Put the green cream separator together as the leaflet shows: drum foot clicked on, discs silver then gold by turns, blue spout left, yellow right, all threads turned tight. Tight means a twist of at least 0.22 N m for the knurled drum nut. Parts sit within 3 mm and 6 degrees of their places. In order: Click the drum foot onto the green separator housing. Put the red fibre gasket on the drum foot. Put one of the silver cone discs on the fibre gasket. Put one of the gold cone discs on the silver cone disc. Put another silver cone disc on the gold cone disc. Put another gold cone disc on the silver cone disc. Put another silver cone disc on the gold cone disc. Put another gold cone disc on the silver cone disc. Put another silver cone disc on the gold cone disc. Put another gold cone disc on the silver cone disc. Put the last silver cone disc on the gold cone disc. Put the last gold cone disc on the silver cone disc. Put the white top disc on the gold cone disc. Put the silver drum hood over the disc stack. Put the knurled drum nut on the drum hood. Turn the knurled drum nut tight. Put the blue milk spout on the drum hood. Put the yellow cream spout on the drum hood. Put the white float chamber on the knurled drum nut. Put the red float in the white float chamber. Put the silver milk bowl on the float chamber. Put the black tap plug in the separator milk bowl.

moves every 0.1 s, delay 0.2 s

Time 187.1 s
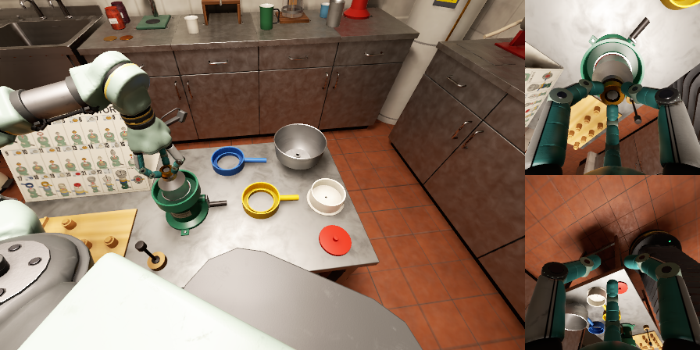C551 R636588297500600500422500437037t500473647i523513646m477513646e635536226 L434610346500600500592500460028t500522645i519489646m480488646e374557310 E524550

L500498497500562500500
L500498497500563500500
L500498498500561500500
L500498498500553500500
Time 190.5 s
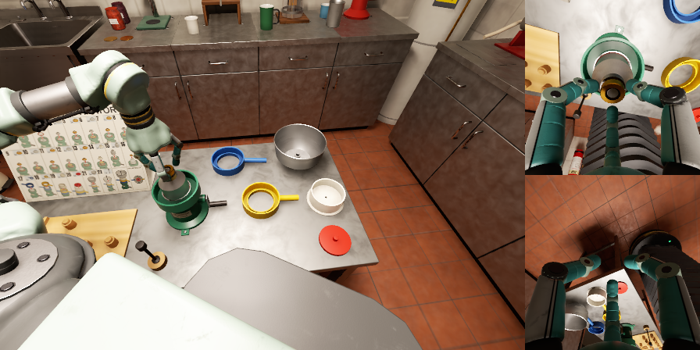C551 R636588297500600500422500437037t500473647i523513646m477513646e635536227 L434610346500600500546500589042t500529647i525485646m474485646e374558310 E524550

L500499499500438500500
L500499499500437501500
L500499499500437500500
L500499499500437500500
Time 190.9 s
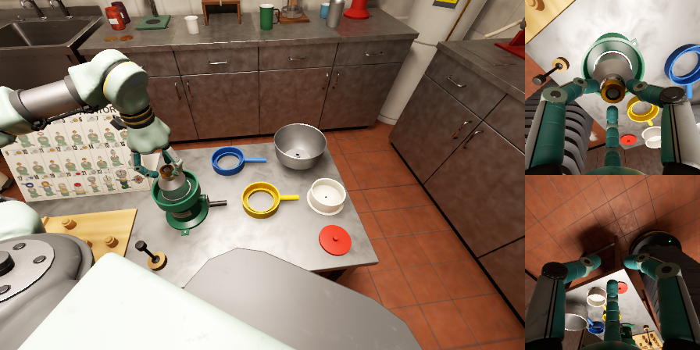C551 R636588297500600500422500437037t500473647i523513646m477513646e635536227 L434610347500600500471500596042t500529647i525485646m474485646e374558310 E524550

L499499498500438500500
L499499498499438500500
L500499499500437500500
L500499499500437500500
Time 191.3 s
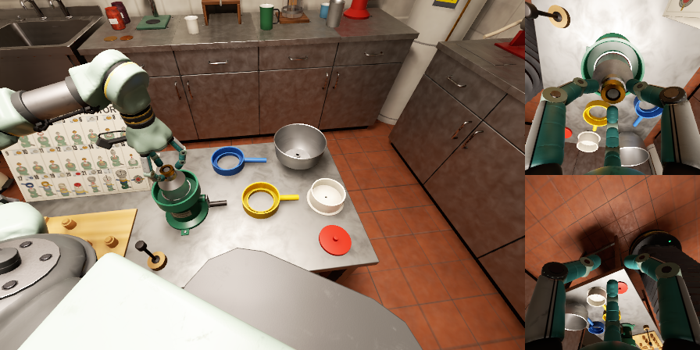C551 R636588297500600500422500437037t500473647i523513646m477513646e635536227 L434610346500600500412500547042t500529647i525485646m474485646e374559310 E524550

L500499499500437500500
L500499499500437500500
L500499499500439500500
L500498499500447500500
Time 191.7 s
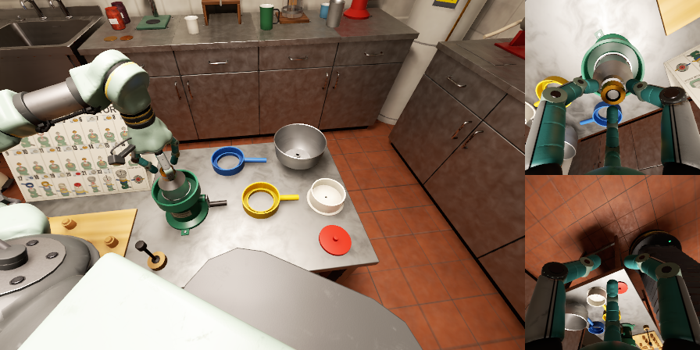C551 R636588297500600500422500437037t500473647i523513646m477513646e635536227 L434610346500600500404500471042t500529647i525485646m474485646e374560310 E524550

L499499499500459500500
L499499499500475500500
hold
hold
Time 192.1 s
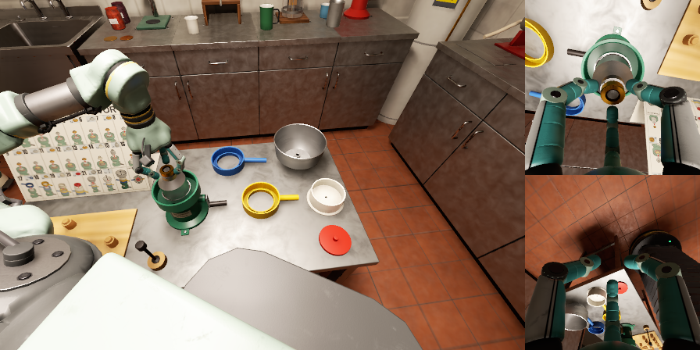C551 R636588297500600500422500437037t500473647i523513646m477513646e635536227 L434610346500600500441500419042t500529647i525485646m474485646e374561310 E524550

hold
L500499499500501500500t500496500i497502500m503502500
L500499499500503500500t500495500m504502500
L500499499500506500500t500495500i497502500m504502500
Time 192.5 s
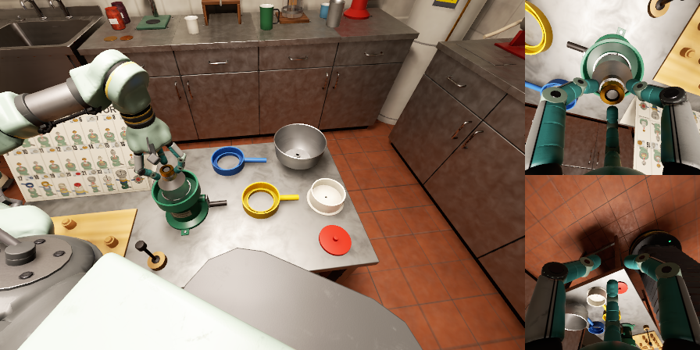C551 R636588297500600500422500437037t500473647i523513646m477513646e635536227 L434610346500600500443500418041t500528647i524486646m475485646e374561310 E524550

L500498498500510500500t500495500i497502500m504502500
L500498498500518500500t500499500i497502500m504502500
L500499499500528500500i497502501m499500500
L500499499500542500500t500492496i492505496m510506495
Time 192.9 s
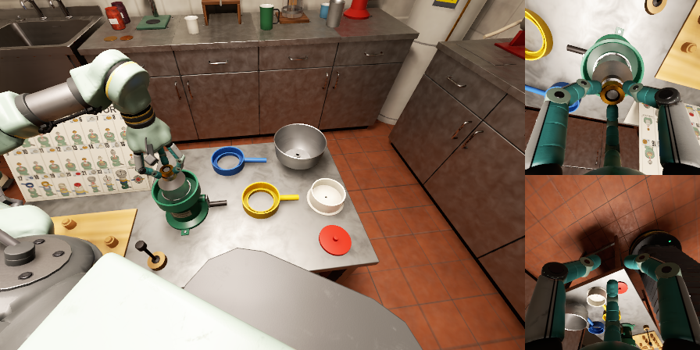C551 R636588297500600500422500437037t500473647i523513646m477513646e635536227 L434610346500600499434500425033t500524647i521488646m478487647e374561310 E524550

L500499499500553500500t500484493i483510491m520510490
L500499499501559499500i485510491m519509491
L500498499501562499500t500485494i485510492m519509491
L500498498500562500500t500484493i483510490m520510490
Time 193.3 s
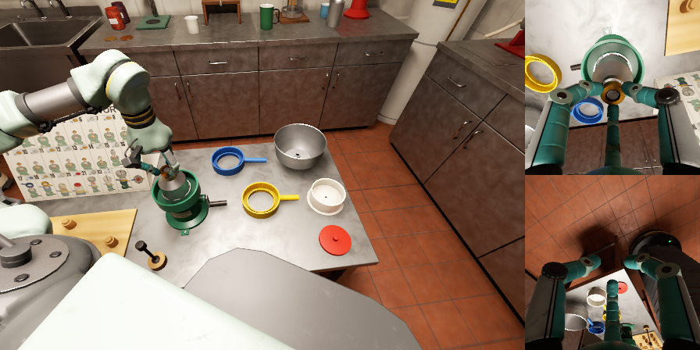C551 R636588297500600500422500437037t500473647i523513646m477513646e635536227 L434610346500600500403500475029t500522646i519489646m479489646e374560310 E524550

L500498499500563500500t500485493i484510491m518509491
L500499499500562500500t500484493i483510490m520510490
L501498498500562500500t500482492i481512489m522511488
L501499498501562500500t500480490i478513486m524513486
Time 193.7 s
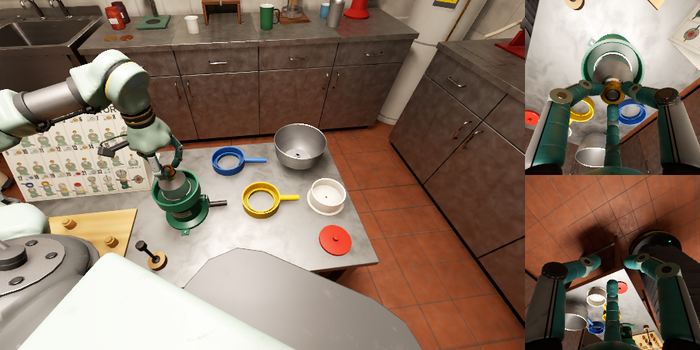C551 R636588297500600500422500437037t500473647i523513646m477513646e635536226 L434610346500600499413500550029t500522646i519489646m479489646e374559310 E524550

L501499498500563500500t500479490i477514486m525513486
L501499498500563500500
L501498498500563500500
L501498498500562500500
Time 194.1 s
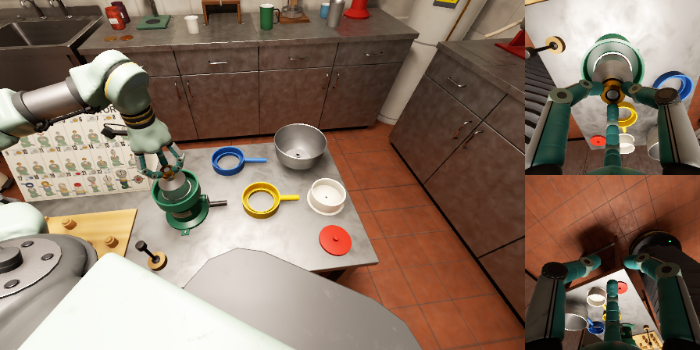C551 R636588297500600500422500437037t500473647i523513646m477513646e635536227 L434610347500600500473500596028t500522646i519489645m480489646e374559310 E524550

L500499498500562500500
L500499498500562500500
L500499497500563500500
L501499497500563500500i478513487m523513487
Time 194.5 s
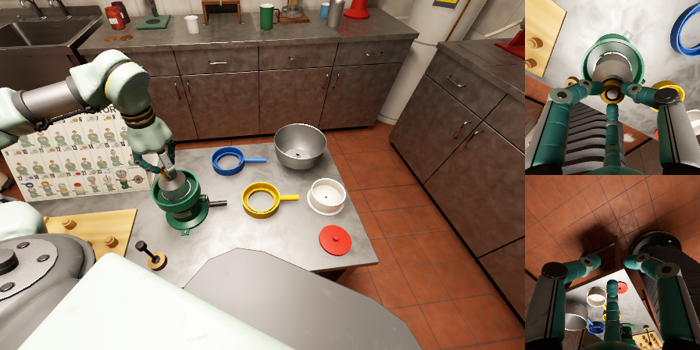C551 R636588297500600500422500437037t500473647i523513646m477513646e635536226 L434610347500600500548500588028t500522646i519489646m480489646e374558310 E524550

L500499497500563500500
L500499498499562500500
L500499498499562500500
L500499497500562500500t500480491m522513487
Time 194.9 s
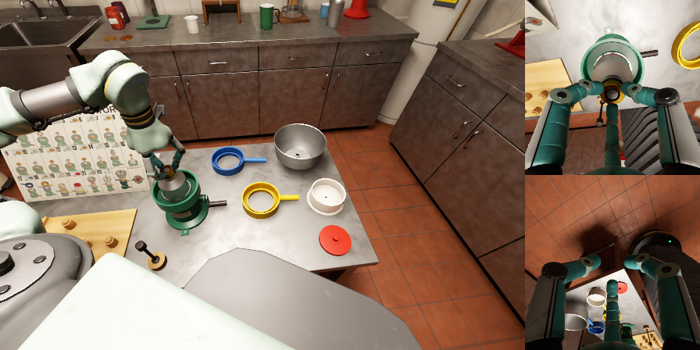C551 R636588297500600500422500437037t500473647i523513646m477513646e635536226 L434610347500600500596500528028t500522646i519490646m481488646e374557310 E524550

L500499497500563500500e500496502
L500499498500563500500
L500499498499562500500
L499499498500562500500t500482491i478513487m521514488
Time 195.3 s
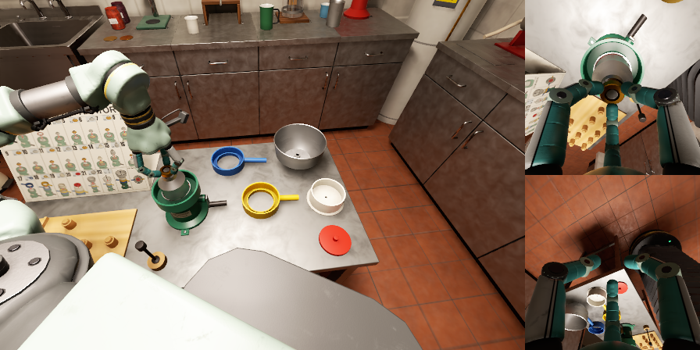C551 R636588297500600500422500437037t500473647i523513646m477513646e635536226 L434611346500600500583500444028t500521646i519489646m481488646e374557310 E524550

L499499498500562500500
L500499498500563500500
L500499498500561500500
L499499498500553500500
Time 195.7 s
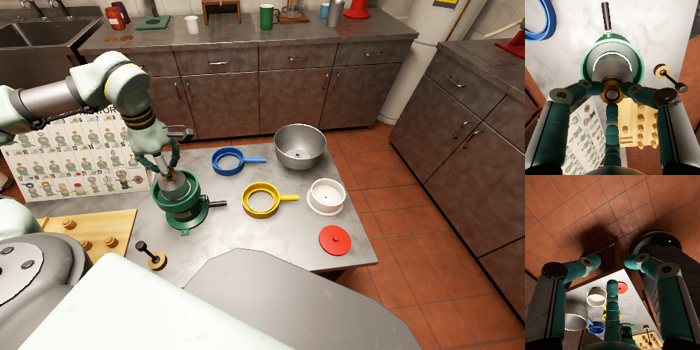C551 R636588297500600500422500437037t500473647i523513646m477513646e635536226 L434611346500600500530500405028t500521646i519489646m480488646e374556310 E524550

L499499498500541500500t500483492i480513488m522513488
L500499499500525500500t500488495i486509492m515509492
Lt500487494i484510491m517510491
Lt500488495i486509492m515509492
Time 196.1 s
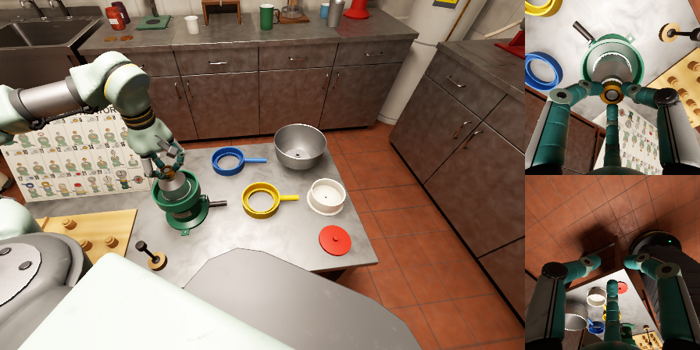C551 R636588297500600500422500437037t500473647i523513646m477513646e635536226 L434611346500600500474500403029t500522646i519488646m480488646e374556310 E524550

hold
Li485510492m516510492
Lt500490496i489508494m513508494
L500498499500499500500t500497499i496503499m504503499
L500499499500497500500t500501500i501500500m499500500
L500499499500495500500t500502500i502499500m498499500
L499499498500492500500t500503500i503498500m497498500
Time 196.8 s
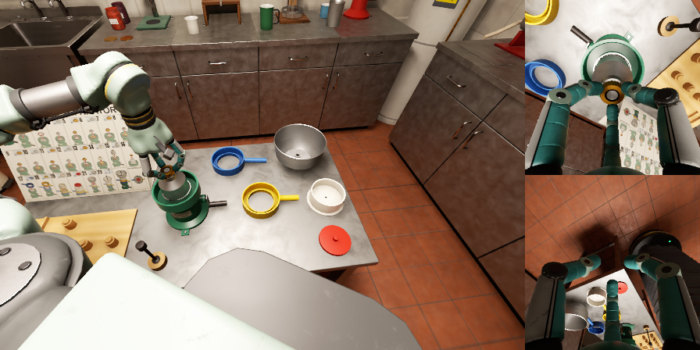C551 R636588297500600500422500437037t500473647i523513646m477513646e635536227 L434611347500600500474500403031t500523647i520488646m479488647e374556310 E524550

L499499498500484500500t500503500i503498500m497498500
L499499499500473500500t500504500
L500499499500459500500i502499500
L500499499500447500500t500502500
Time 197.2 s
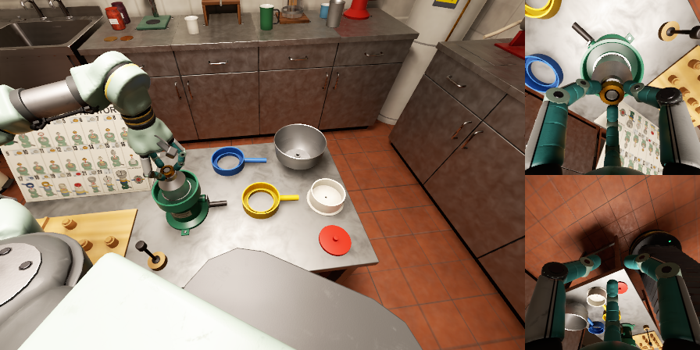C551 R636588297500600500422500437037t500473647i523513646m477513646e635536227 L434611346500600500487500401038t500526647i523486646m476486647e374556310 E524550

L500499499500440500500i502499500
L500499499500438500500t500501500
L500499499500438500500
L500498499500438500500
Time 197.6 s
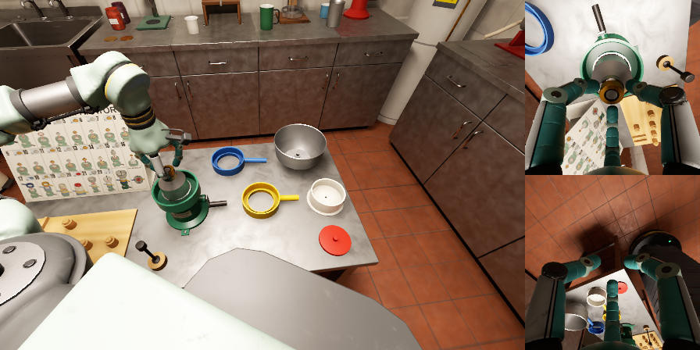C551 R636588297500600500422500437037t500473647i523513646m477513646e635536227 L434611346500600500550500413042t500529647i525485646m475485647e374557310 E524550

L500499499500438500500
L500499499500437500500
L500499499500437500500
L499499499500437500500
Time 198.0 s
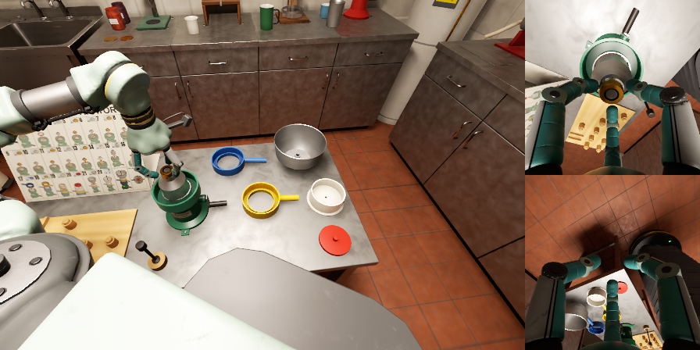C551 R636588297500600500422500437037t500473647i523513646m477513646e635536227 L434611346500600499596500473042t500529647i526485646m475485647e374557310 E524550

L499499499500438501500e501500503
L499499499500438501500
L500499499500438500500
L500499499500437500500
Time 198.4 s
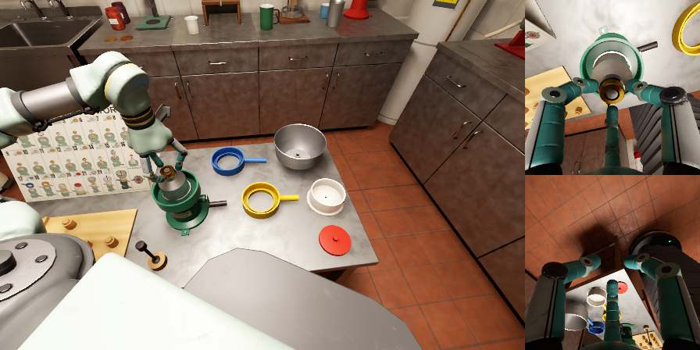C551 R636588297500600500422500437037t500473647i523513646m477513646e635536227 L434611346500600500587500549042t500529647i526485646m475485647e374557310 E524550

L500499499500437500500
L500499499500437500500
L500499499500438500500
L500499499500438500500
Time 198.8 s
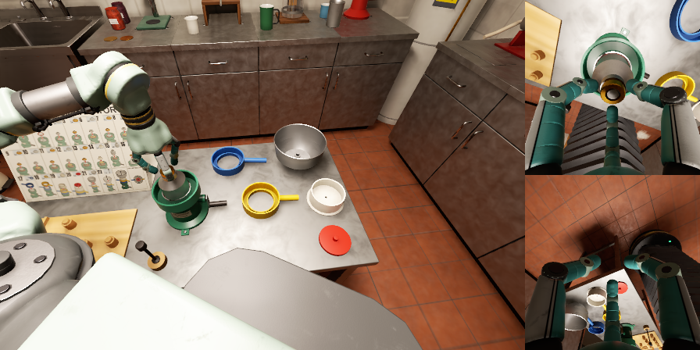C551 R636588297500600500422500437037t500473647i523513646m477513646e635536227 L434611347500600500527500596042t500529647i526485646m475485647e374558310 E524550

L500499499500438500500
L500499499500437500500
L500499498500437500500
L500498498500438500500
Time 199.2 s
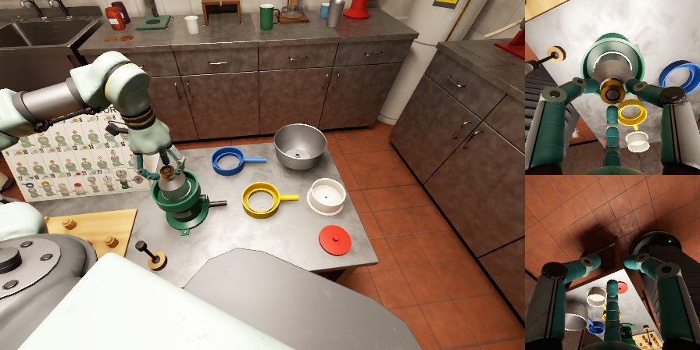C551 R636588297500600500422500437037t500473647i523513646m477513646e635536227 L434611347500600500452500588042t500529647i526485646m475485647e374559310 E524550

L500498499500438500500e503500504
L499499499500438500500
L499499499500437500500
L499499499500437500500
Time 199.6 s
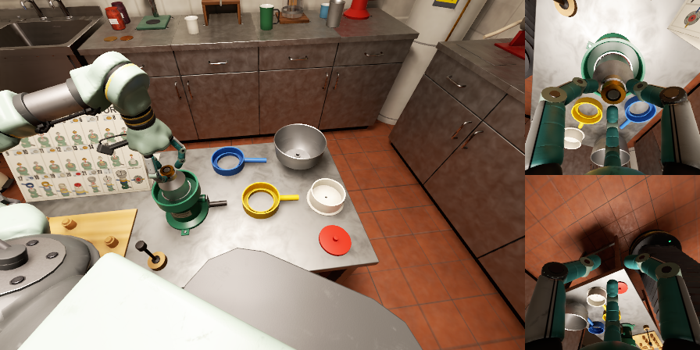C551 R636588297500600500422500437037t500473647i523513646m477513646e635536227 L434611347500600500404500529042t500529647i526485646m475485647e374559310 E524550

L500499499500437500500
L500499499500439500500
L500499499500448500500
L500499499500459500500
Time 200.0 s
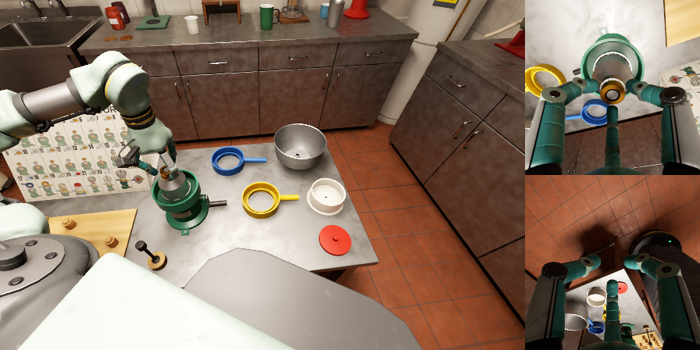C551 R636588297500600500422500437037t500473647i523513646m477513646e635536227 L434610347500600500417500445042t500529647i526485646m475485647e374560310 E524550

L500498499500475500500
hold
hold
hold
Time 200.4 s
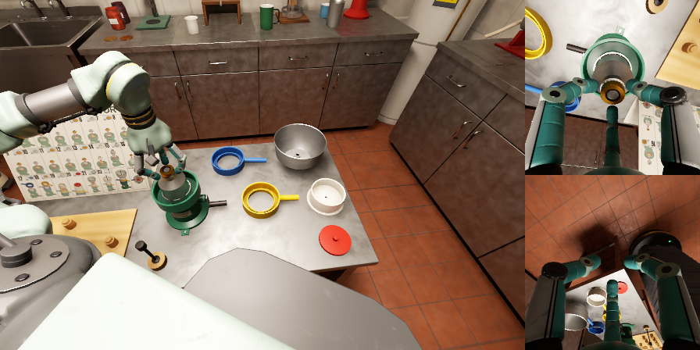C551 R636588297500600500422500437037t500473647i523513646m477513646e635536227 L434610347500600500443500418042t500529647i526485646m475485647e374560310 E524550

L499499499500502499500t500496500i498502500m503502500
L499499499500503500500t500495500i497502500m504503500
L499499499500506500500t500495500
L500499498500509500500t500495500i497502500m504502500
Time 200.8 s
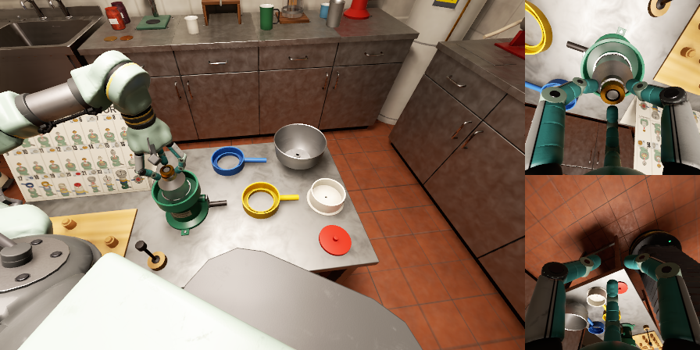C551 R636588297500600500422500437037t500473647i523513646m477513646e635536227 L434610347500600500442500418039t500527647i525486646m476486647e374560310 E524550

L500499498500518500500i497502501m504502500
L500499499500528500500t500501500i497502501m501500500
L500499499500542500500t500499499i499501500m502500499
L500499499500553500500t500491496i491505495m512505495
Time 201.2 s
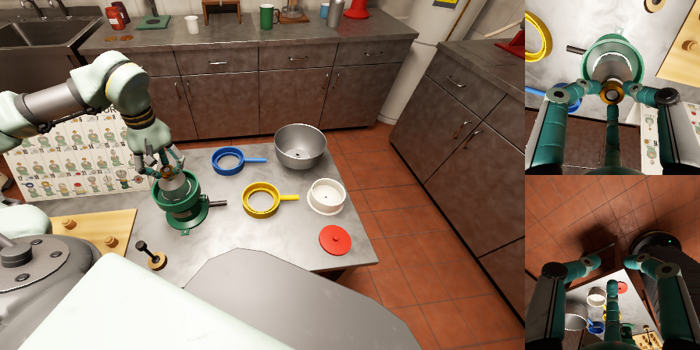C551 R636588297500600500422500437037t500473647i523513646m477513646e635536227 L434610347500600500431500428032t500523647i522488647m478488647e374560310 E524550

L500499499500560500500t500484494i485510492m518509491
L500499499500562500500t500484494i484510492m519510491
L500498498500562500500i484510492
L501498498500562499500t500484493i482511490m520511489
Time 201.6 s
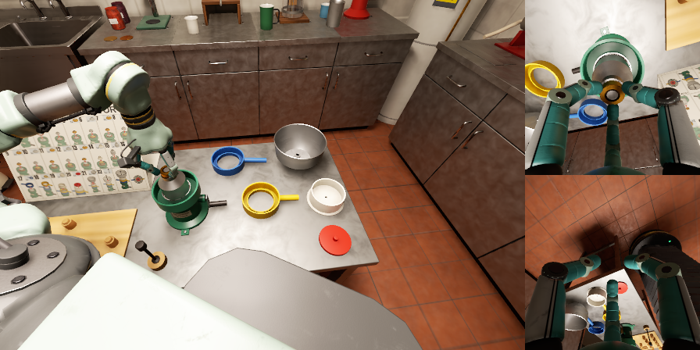C551 R636588297500600500422500437037t500473647i523513646m477513646e635536227 L434611347500600500401500485030t500522646i520488646m480489646e374559310 E524550

L501498498500563499500t500486494i484510492m518510491
L501498498500563500500t500485493i484511491m519510490
L501498498501563500500t500483492i482512490m520511489
L501498498500562500500t500482492i481513489m522513488
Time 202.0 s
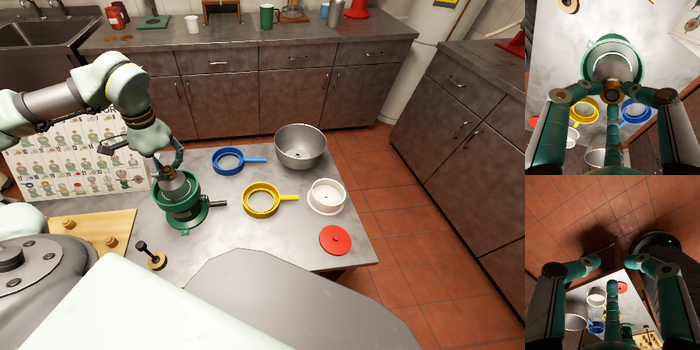C551 R636588297500600500422500437037t500473647i523513646m477513646e635536226 L434611347500600500419500559029t500522646i520488646m480489646e374559310 E524550

L500498498500562500500
L500498498500563500500
L500498498500563500500t500483492i481512489m521512489
L500498498500563500500
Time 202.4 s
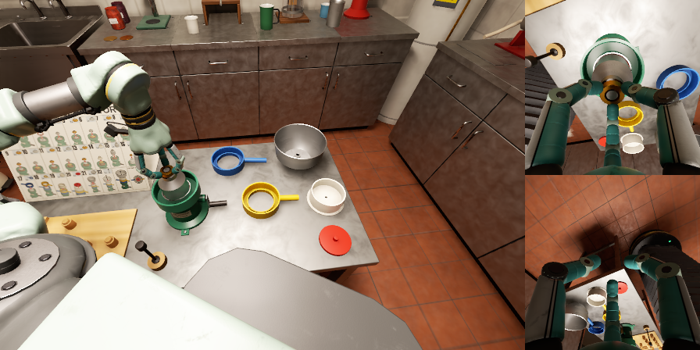C551 R636588297500600500422500437037t500473647i523513646m477513646e635536226 L434611347500600500483500599029t500522646i520489646m480489646e374558310 E524550

L500498498500562500500
L500498498500562500500
L500498498500562500500
L500498498500563500500i481511490m520512490
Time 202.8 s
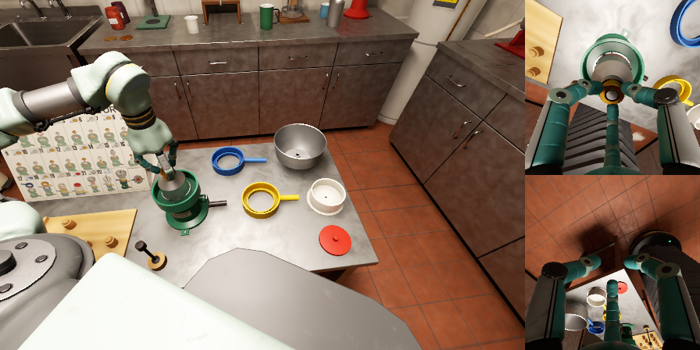C551 R636588297500600500422500437037t500473647i523513646m477513646e635536226 L434611347500600500557500582029t500522646i520489646m480489646e374558310 E524550

L499498498500563500500
L499499498500563500500
L500499498500562500500
L500498498500562500500t500484493i482511490m518512490
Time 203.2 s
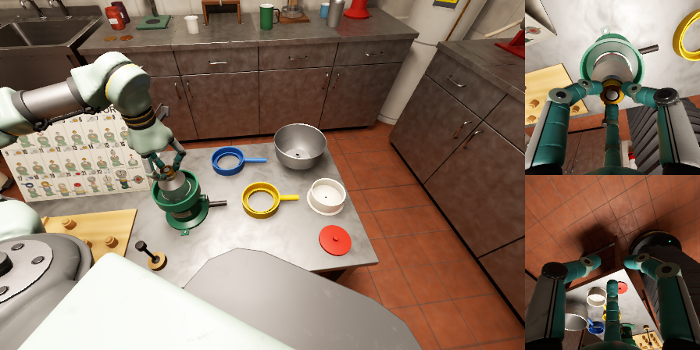C551 R636588297500600500422500437037t500473647i523513646m477513646e635536226 L434611346500600500598500518029t500522646i520489646m480489646e374557310 E524550

L499498499500563500500
L499499499500563500500t500486494i485510492m516511491
L500499499500563500500t500485493i483511490m518512490
L500498499500562500500
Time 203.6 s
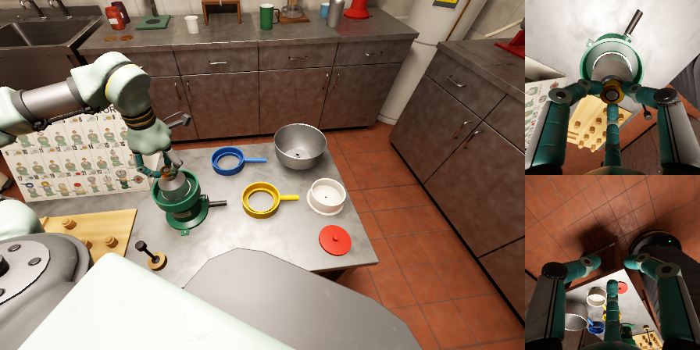C551 R636588297500600500422500437037t500473647i523513646m477513646e635536226 L434611346500600500582500443029t500522646i520489646m480489647e374557310 E524550

L500498499500562500500t500486494i485510492m516510492
L500498499500561499500t500487495i486509493m514510493
L500498499500553499500t500485494i484510492m517511491
L500499499500542500500t500489495i488508494m513509493
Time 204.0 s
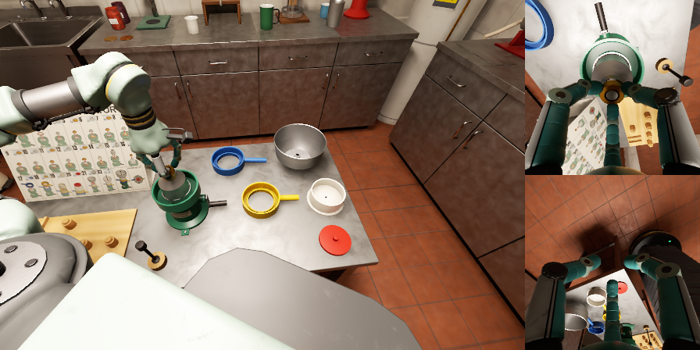C551 R636588297500600500422500437037t500473647i523513646m477513646e635536226 L434611346500600500520500402029t500522646i520488646m480489647e374557310 E524550

L500499499500525500500
Li489508495m513508494
Lt500488495i488509494
Lt500487495m515509493
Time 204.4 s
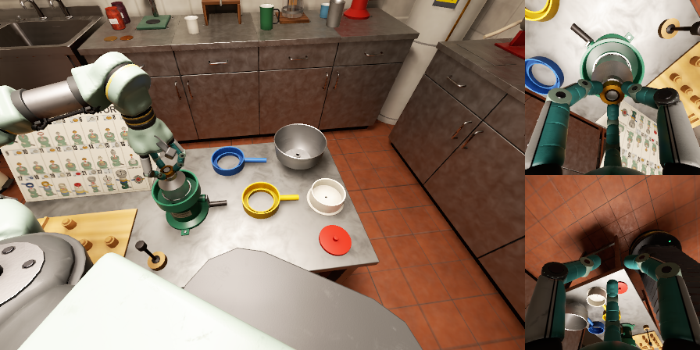C551 R636588297500600500422500437037t500473647i523513646m477513646e635536227 L434611347500600499473499404030t500522646i520488646m480489647e374556310 E524550

L500498498501500500500i487509493
hold
hold
L500498499500499500500t500490496i490507495m511507495
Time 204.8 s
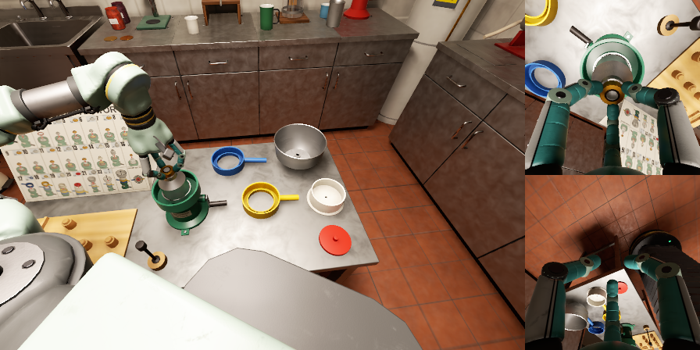C551 R636588297500600500422500437037t500473647i523513646m477513646e635536227 L434611347500600500472500404029t500522646i520488646m480489647e374556310 E524550

L500498499500497500500t500497499i497503499m504503499
L500498499500495500500t500501500i501500500m499500500
L500499499500492500500t500502500i502499500m498499500
L500499499500484500500t500503500i502498500m497499500
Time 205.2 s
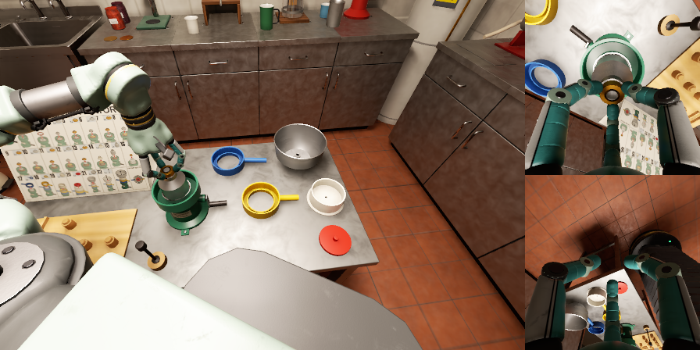C551 R636588297500600500422500437037t500473647i523513646m477513646e635536227 L434611347500600500474500403031t500523647i521488646m479489647e374556310 E524550

L500499499500473500500t500504500i503498500m496498500e501498502
L500499499500459500500t500504500
L500499499500447500500
L500499498500441500500i501499500
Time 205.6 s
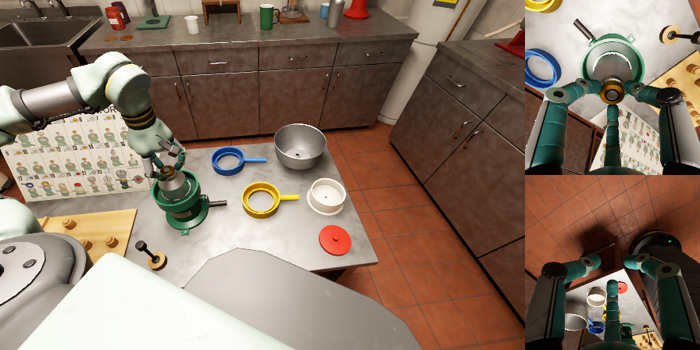C551 R636589297500600500422500437037t500473647i523513646m477513646e635536227 L434611347500600500497500400039t500527647i524487646m476487647e374556310 E524550

L500499499500438500500t500501500
L500498499500438500500
L500499499500437500500
L500499499500438500500
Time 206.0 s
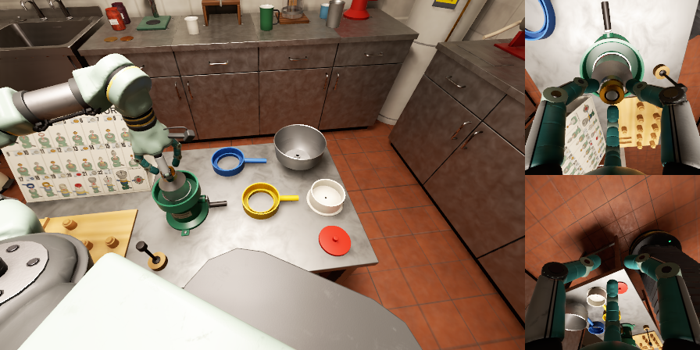C551 R636589297500600500422500437037t500473647i523513646m477513646e635536227 L434612347500600500565500424042t500529647i525486646m474486647e374557310 E524550

L500499499500438500500
L499498499501438500500
L499499499500437500500
L500499499500437500500
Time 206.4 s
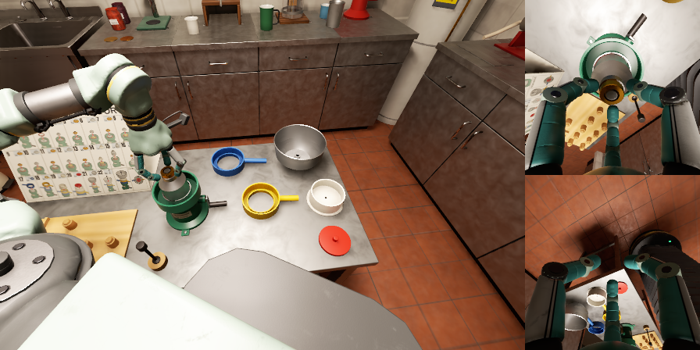C551 R636589297500600500422500437037t500473647i523513646m477513646e635536227 L434612347500600500600500501042t500530647i525485646m474486647e374558310 E524550

L500499499500438500500
L500498499500438500500
L500499498500438500500e501500503
L500499498500437500500
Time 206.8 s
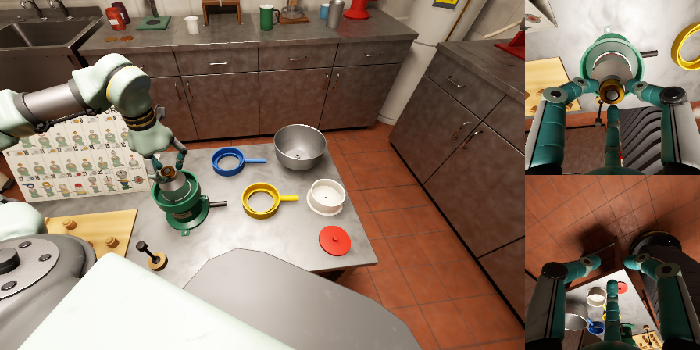C551 R636589297500600500422500437037t500473647i523513646m477513646e635536227 L434612347500600500577500563042t500530647i525485646m474486647e374559310 E524550

L500499499500437500500
L500498499500438500500
L499499499500438500500
L499499499500438500500
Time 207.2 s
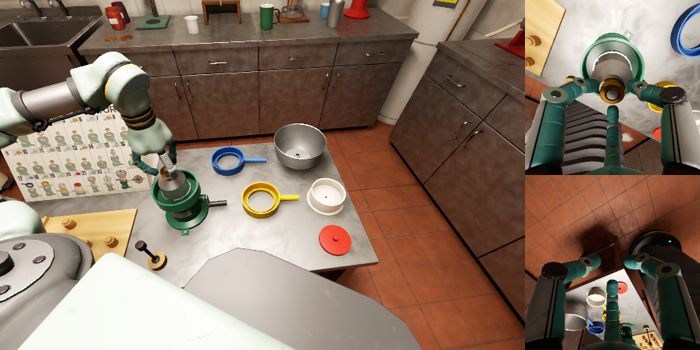C551 R636588297500600500422500437037t500473647i523513646m477513646e635536227 L434611347500600500510500600042t500530647i525485646m474486647e374558310 E524550

L500499499500437500500
L500499499499438500500
L500499499499438500500
L500499499500438500500
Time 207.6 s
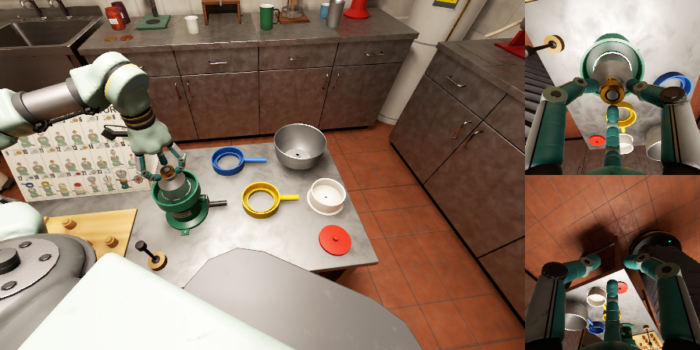C551 R636588297500600500422500437037t500473647i523513646m477513646e635536227 L434611347500600500437500578042t500530647i525485646m474486647e374559310 E524550

L500499499500437500500
L500499498500437500500
L499499498500439500500
L499499499500448500500e501500502
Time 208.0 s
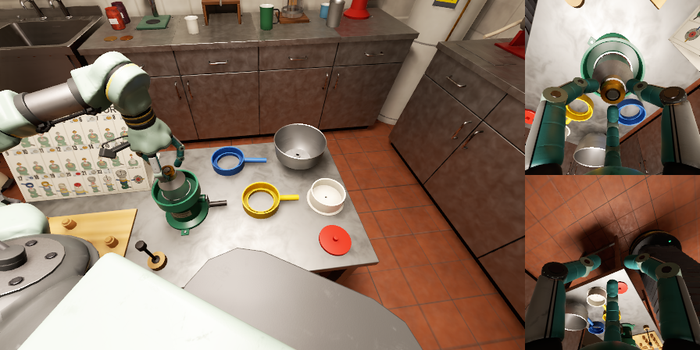C551 R636588297500600500422500437037t500473647i523513646m477513646e635536227 L434611347500600500401500512042t500530647i525485646m474486647e374560310 E524550

L500498499500459500500
L500498499500475500500
hold
L500499499500497500500
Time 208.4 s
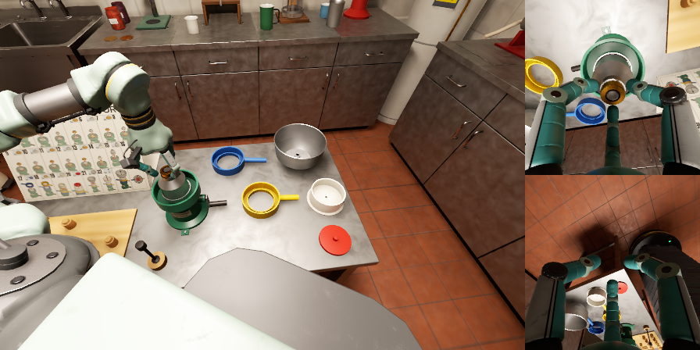C551 R636588297500600500422500437037t500473647i523513646m477513646e635536227 L434610347500600500414500449042t500530647i525485646m474486647e374559310 E524550

hold
hold
L499499499500502500500t500495500i497502500m505502500
L499499499500504500500i496502500m506503500
